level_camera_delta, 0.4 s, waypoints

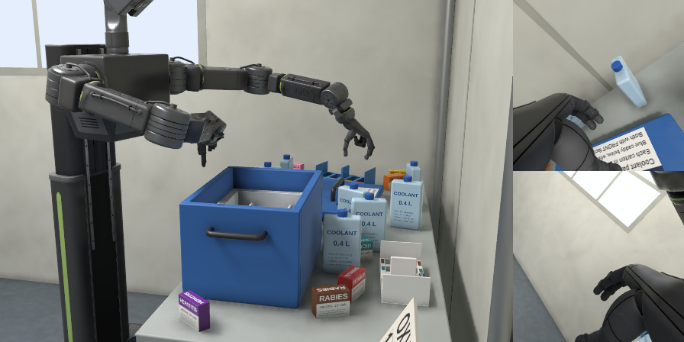R -172 372 1775, -7 92 38, -15 -39 91, 54, tips 13 6 105, 20 72 106, 5 73 105, -8 34 56, -18 33 50. L 318 367 1787, -13 99 1, -99 -13 5, 54, tips 13 -6 105, 20 -72 106, 5 -73 105, -8 -34 55, -17 -33 50. Base. Camera 580, 0 23 97, 100 0 0

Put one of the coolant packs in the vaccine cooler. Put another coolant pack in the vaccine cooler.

R498500498500500500501t500500500i500500500m500501500r500500500l500500500 L498498498500500500501t500500500i500500500m500499500r500501501l499500500 B518535499
